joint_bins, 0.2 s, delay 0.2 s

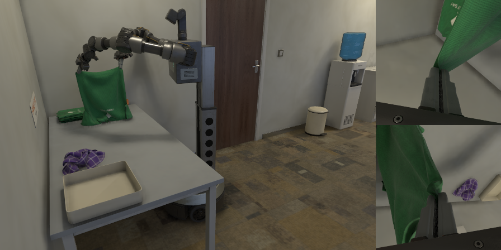R joints 119 49 -103 118 -55 20 123, 501 -184 1195, 16 51 -85, -75 62 23, 3. L joints 106 -5 -114 45 -33 17 6, 780 -87 1193, 51 -53 -68, -23 67 -70, 2. Torso joints 810. Base. Camera 393 1814 1454, -18 -92 -36, -98 21 -2

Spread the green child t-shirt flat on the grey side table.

125 120 130 132 131 121 138 0 129 140 129 145 128 121 126 5 128 128 128 128
